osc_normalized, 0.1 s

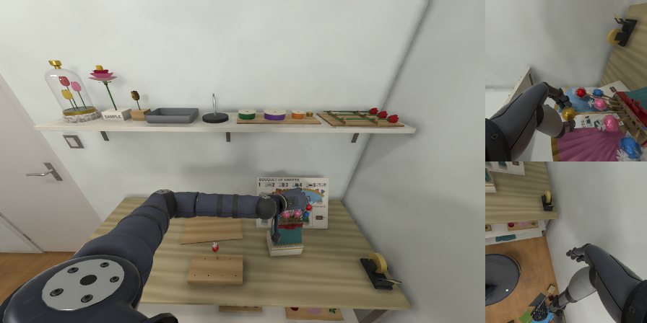R 331 -380 443, -41 11 -91, 88 -24 -42, 96, tips 15 -12 123, 21 106 124, 4 106 125, -13 107 122, -28 104 102. L 649 144 356, 77 24 -60, -46 85 -25, 26, tips 15 -26 124, 24 -66 125, 6 -69 125, -10 -42 56, -22 -42 51. Base. Head 34 32. Camera 124 50 846, 71 48 -52, 56 -83 0

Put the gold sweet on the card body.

[0.000, 0.000, 0.000, 0.000, 0.000, 0.000, -1.00, 0.000, 0.000, 0.000, 0.000, 0.000, 0.000, 0.000, 0.000, 0.000, 0.000, 0.000, 0.000, 0.000, 0.000, 0.000, 0.000, 0.000, -0.011, 0.000, 0.000, 0.000, 0.76, 0.000, 0.000, 0.000, 0.000, 0.000, 0.000, 0.000, 0.000, 0.000, 0.000, 0.000, 0.000, 0.000, 0.000, 0.000, 0.000, 0.000, 0.000, 0.000, 0.000]
